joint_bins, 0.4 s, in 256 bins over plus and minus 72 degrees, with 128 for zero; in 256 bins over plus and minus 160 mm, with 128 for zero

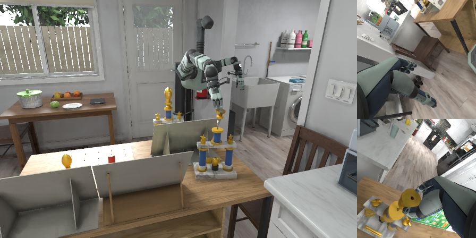R joints 131 35 -5 51 22 -31 -1, 611 -581 1151, 14 10 -98, 64 -77 1, 27, tips 13 11 105, 13 63 105, 5 38 53, -8 36 47. L joints 98 132 100 136 72 -27 -117, 218 401 1048, 0 1 -100, -77 64 0, 81, tips 13 10 103, 18 -89 104, 3 -90 105, -11 -90 102. Torso joints 811. Base. Camera 1177 -1547 1507, -62 71 -34, 75 66 1

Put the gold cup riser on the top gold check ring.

128 128 128 128 128 128 128 37 128 128 128 128 128 128 128 128 128 128 128 128 128 128 128 128 128 128 128 255 128 128 128 128 128 128 128 128 128 128 128 128 128 128 128 128
